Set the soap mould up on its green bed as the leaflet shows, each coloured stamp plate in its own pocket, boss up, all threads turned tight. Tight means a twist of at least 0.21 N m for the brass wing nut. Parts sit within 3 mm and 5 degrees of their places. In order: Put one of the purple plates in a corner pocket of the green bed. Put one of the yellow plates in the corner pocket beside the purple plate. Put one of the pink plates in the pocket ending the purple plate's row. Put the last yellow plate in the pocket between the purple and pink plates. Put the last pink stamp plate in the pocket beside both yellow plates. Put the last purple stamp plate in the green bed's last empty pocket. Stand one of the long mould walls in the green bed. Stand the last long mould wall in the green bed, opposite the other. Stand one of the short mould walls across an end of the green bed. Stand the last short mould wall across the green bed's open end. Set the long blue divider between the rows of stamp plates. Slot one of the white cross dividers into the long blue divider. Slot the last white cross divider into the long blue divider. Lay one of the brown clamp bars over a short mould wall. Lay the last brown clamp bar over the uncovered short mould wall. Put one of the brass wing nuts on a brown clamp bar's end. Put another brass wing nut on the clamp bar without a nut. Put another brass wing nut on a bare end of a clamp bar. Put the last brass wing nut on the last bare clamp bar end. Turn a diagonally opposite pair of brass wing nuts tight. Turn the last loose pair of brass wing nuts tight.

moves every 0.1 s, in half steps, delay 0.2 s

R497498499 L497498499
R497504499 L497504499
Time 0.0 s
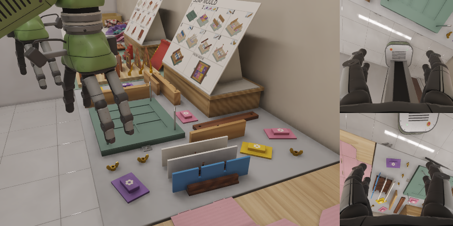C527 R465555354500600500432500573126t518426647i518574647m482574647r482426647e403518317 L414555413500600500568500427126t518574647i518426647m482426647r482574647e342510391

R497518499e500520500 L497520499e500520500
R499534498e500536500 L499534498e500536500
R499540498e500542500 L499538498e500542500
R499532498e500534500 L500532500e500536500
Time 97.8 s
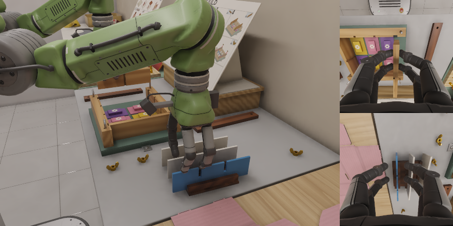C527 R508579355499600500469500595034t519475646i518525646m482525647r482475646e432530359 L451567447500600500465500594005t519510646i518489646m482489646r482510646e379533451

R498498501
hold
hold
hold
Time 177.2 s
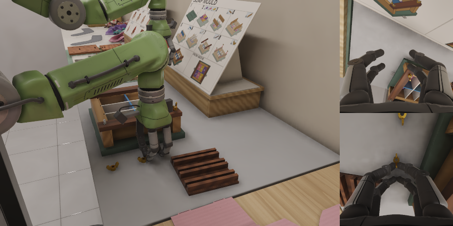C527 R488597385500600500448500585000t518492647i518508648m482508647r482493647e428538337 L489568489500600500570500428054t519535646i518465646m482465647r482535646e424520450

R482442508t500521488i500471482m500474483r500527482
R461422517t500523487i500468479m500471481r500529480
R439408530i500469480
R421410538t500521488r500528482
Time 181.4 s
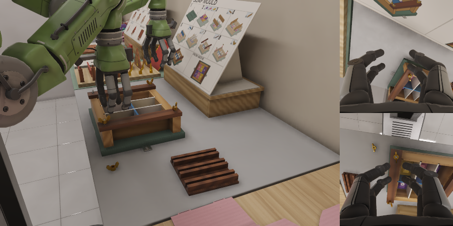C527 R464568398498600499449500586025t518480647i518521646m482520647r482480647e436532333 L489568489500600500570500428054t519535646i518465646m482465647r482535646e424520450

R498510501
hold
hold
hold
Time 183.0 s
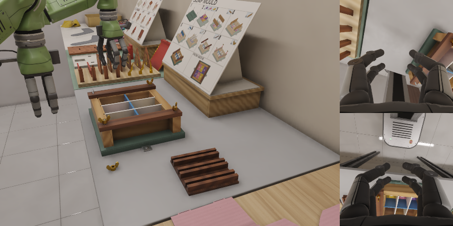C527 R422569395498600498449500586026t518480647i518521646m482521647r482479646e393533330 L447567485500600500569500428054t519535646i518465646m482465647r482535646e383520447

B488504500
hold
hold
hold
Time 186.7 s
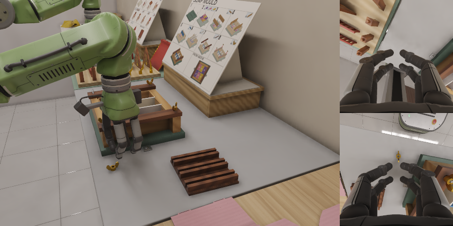C527 R471588377500600500445500583016t518484647i518516646m482516647r482484646e400536348 L430568500500600500577500437012t518514647i518486647m482486647r482514647e372519452

R497524502
R497536499
R499532498
R499520498502498499500
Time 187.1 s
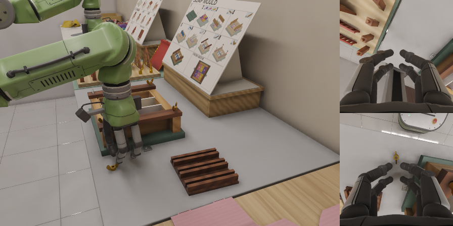C527 R470593378500600500445500583016t518484647i518516646m482516647r482484646e400537348 L430568500500600500577500437012t518514647i518486647m482486647r482514647e372519452

R497510499
hold
hold
R499498498
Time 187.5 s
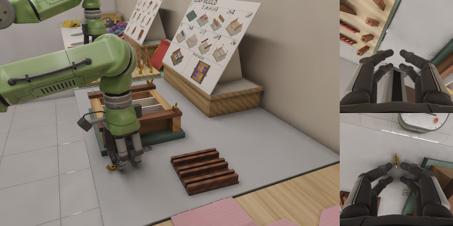C527 R471597378500600500444500583016t518484647i518516646m482516647r482484646e399537348 L430568500500600500577500437012t518514647i518486647m482486647r482514647e371519452

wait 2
Rt500505500i500496500m500495500r500505500
hold
Rt500505500m500495500r500505500
Rt500505500i500496500m500495500r500505500
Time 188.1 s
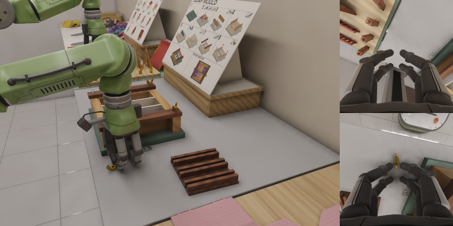C527 R471597378500600500444500583014t518485647i518516646m482515647r482485647e399537348 L430568500500600500577500437012t518514647i518486647m482486647r482514647e372519452

Rt500505500i500496500m500495500r500505500
Rt500505500m500495500r500505500
Ri500496500m500495500r500505500
Rt500504498i500494498m500494497r500506497
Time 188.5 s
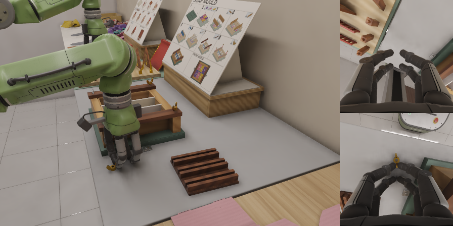C527 R470597378500600500444500583001t518493647i518510646m482508647r482492647e399537348 L430568500500600500577500437012t518514647i518486647m482486647r482514647e372519452

Rt500512493i500482491m500483490r500517490
Rt500520488i500472483m500472482r500527482
R499494498t500521487i500470481m500471481r500529481
R499486498m500471481
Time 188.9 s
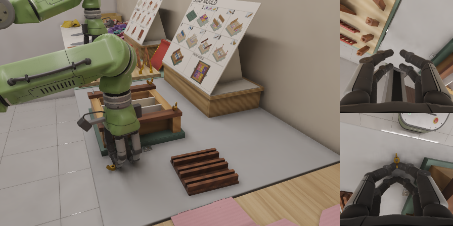C527 R470597378500600500444500583000t518495646i518509646m482506646r482494646e399537348 L430568500500600500577500437012t518514647i518486647m482486647r482514647e372519452

R499468498i500471482
R497446499
R498426501500502500500
R497414502
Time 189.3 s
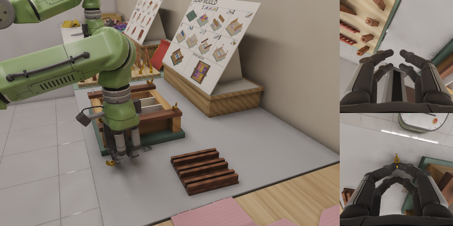C527 R471593378500600500444500583000t518496646i518508645m482505645r482495645e399537348 L430568500500600500577500437012t518514647i518486647m482486647r482514647e372519452

R494412513501510502500
R485422529499522503500
R475440553498538501500
R463462576498556501500
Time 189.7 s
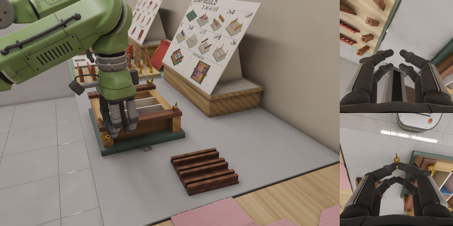C527 R470575380500600501449500586000t518496646i518508645m482505645r482495645e401533349 L430568500500600500577500437012t518514647i518486647m482486647r482514647e372519452

R454478593501570502500
R447490601501578502500
R446498607501580502500
R446500607501580502500
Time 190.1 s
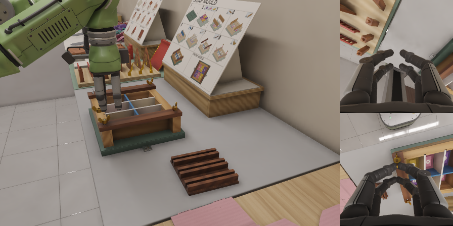C527 R461568397500600500490500599000t518496646i518508645m482505645r482495645e402531353 L430568500499600500577500437012t518514647i518486647m482486647r482514647e372519452

R446498607503582501500
R446498607502582499500
R449498600503576501500 L498498497
R454498588503566501500
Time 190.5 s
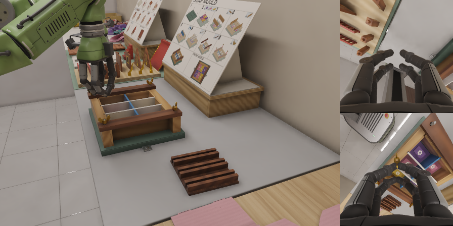C527 R450568419500600499547501588000t518496646i518508645m482505645r482495645e404533362 L430568500500600500577500437012t518514647i518486647m482486647r482514647e372519452

R464498566503552501500
R475498542503534501500
R487498521503518501500
hold
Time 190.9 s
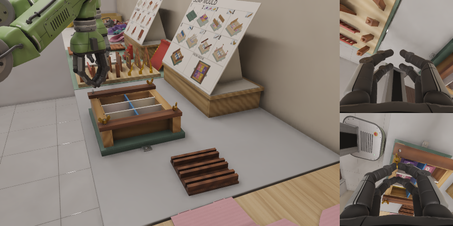C527 R441568435500600499579500562000t518496646i518508645m482505645r482495645e405533373 L430568500500600500577500437012t518514647i518486647m482486647r482514647e371519451

hold
hold
hold
hold
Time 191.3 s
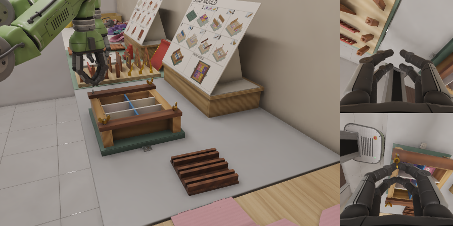C527 R440568438500600500583500555000t518496646i518508645m482505645r482495645e405533375 L430568499500600500577500437012t518514647i518486647m482486647r482514647e371519451

R502506499t501519489i500470482
R503514501
R503520501503500501500
R502524499
R501524497
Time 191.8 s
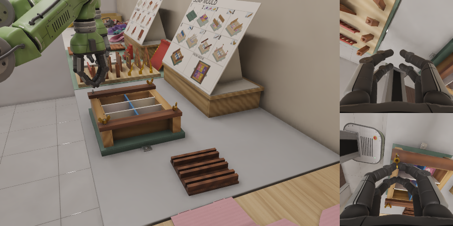C527 R440570439500600500583500555000t519496646i518508645m482505645r482495645e405533375 L430568500500600500577500437012t518514647i518486647m482486647r482514647e371519451

R499520498
R499514498
R499508498
R498504497
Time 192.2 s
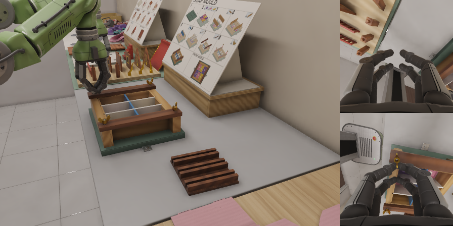C527 R441575439499600501583500555000t519496646i518508645m482505645r482495645e405534374 L430568500500600500577500437012t518514647i518486647m482486647r482514647e371519451

hold
hold
hold
hold
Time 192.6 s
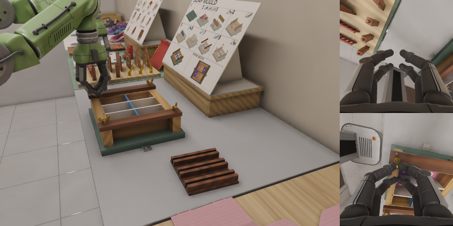C527 R441576439499600501583500555000t519496646i518508645m482505645r482495645e405535374 L430568500500600500577500437012t518514647i518486647m482486647r482514647e371519451

R499500498t500510495i500484492m500484492r500515492
Rt499500500i500499500m500499500r500501500
Rt500499500i500501500m500501500r500499500
Rt500499500i500501500m500501500r500499500
R498496497t501499499i500502499m500501499r500499499
R498494497t500498499i500502499m500502499r500498499 L501498497500498500500
R499486498t500490500i500509500m500509500r500492500 L508498493500490500500
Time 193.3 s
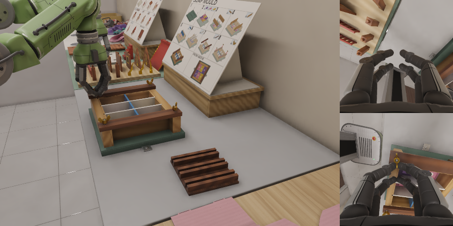C527 R441576439499600501583500555001t518493646i518510646m482507646r482493646e405535374 L430568500500600500577500437012t518514647i518486647m482486647r482514647e371519451

R499480498t500487501i500512501m500512501r500488501 L515498487500478500500
R501468493500490500500i500509501m500511501r500489501 L530498476502456499500
R502460487500476500500i500504501r500493501 L547498466502434499500
R504468479500452500500t500498500i500500501 L561500458499414498500
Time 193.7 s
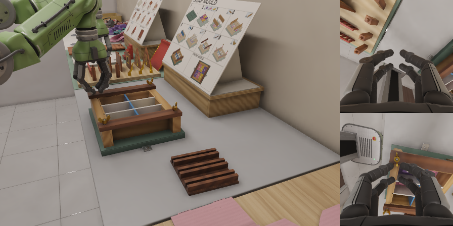C527 R441575439499600501583500555012t519487646i518516646m482512646r482489645e405534374 L431568499499600500581500441012t518514647i518486647m482486647r482514647e372519452

R505484472500432500500i500499500 L569500452499402498500
R508496466497414499500 L573502450500396500500
R508500461497402499500 L574502449502396499500
R509502458500396500500 L573500450501396497500
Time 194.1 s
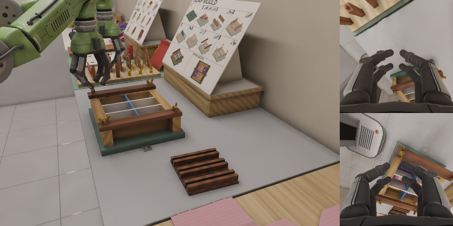C527 R441568435499600501561499579026t519479647i518522647m482520646r482480647e405533373 L444568491500600500600500499012t518514647i518486647m482486647r482514647e380521452

R509502458500394500500 L573500450501396497500
R507502459499394498500 L573500450499394498500
R507502459499396498500 L573500450499394498500
R508502461500396500500 L573500450501394497500
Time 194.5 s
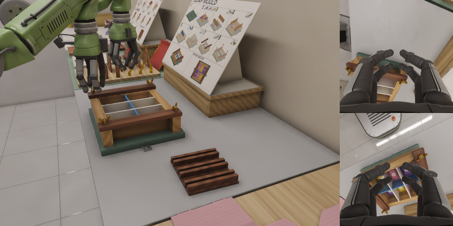C527 R444568428499600501501499600025t519479647i518521647m482521646r482480647e404532367 L458569482499600500579500561012t518514647i518486647m482486647r482514647e391522451

R510502460500396500500 L572502452501398497500
R507502459499396498500 L563502457501408497500
R507502459499396498500 L553500463501424497500
R507500459499396498500 L535500473501446497500
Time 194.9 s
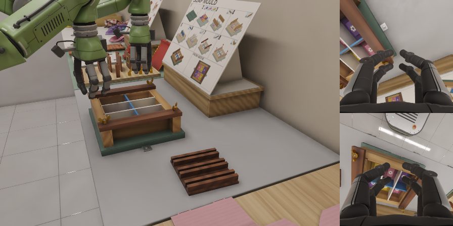C527 R446569419499600500424499565025t519479647i518521647m482521646r482480647e401531361 L477570471499600500505500600012t518514647i518486647m482486647r482514647e404518450

R508500461500396500500 L519500485499468498500
R506502462500396500500 L506500494499484498500
R506502462499396498500 L500500500
R508502461499396498500
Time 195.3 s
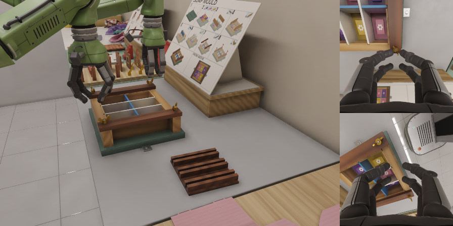C527 R448569411500600500400500494025t519479647i518521647m482521646r482480647e399528355 L485570465499600500464499593012t518514647i518486647m482486647r482514647e411514448

R508502461500396500500
R507502459500396500500
R507502459499398498500
R506500467499410498500
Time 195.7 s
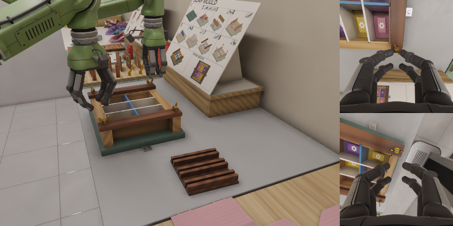C527 R450570403500600500432500427025t519479647i518521647m482521646r482480647e396526351 L486571465500600500462500592012t518514647i518486647m482486647r482514647e411514448

R505500472500424500500
R503500480500446500500
R500502488499468498500
R500502496499486498500
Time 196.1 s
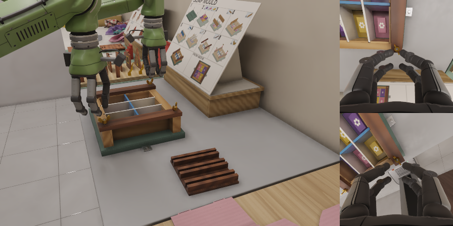C527 R452570395500600500492500400025t519479647i518521647m482521646r482480647e393523348 L486571465500600500462500592012t518514647i518486647m482486647r482514647e411514448

R499498498500496500500
hold
hold
hold
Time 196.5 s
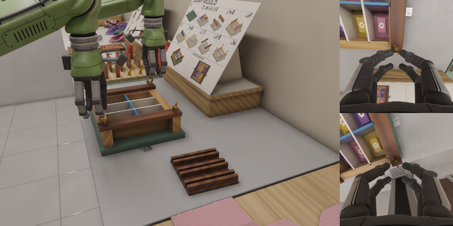C527 R452571394500600500507500400025t519479647i518521647m482521646r482480647e393522347 L486571465500600500462500592012t518514647i518486647m482486647r482514647e411514448

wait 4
R498500501
L496498500
hold
hold
hold
R500512500500494500500t500505500i500495500m500495500r500505500 L498508501
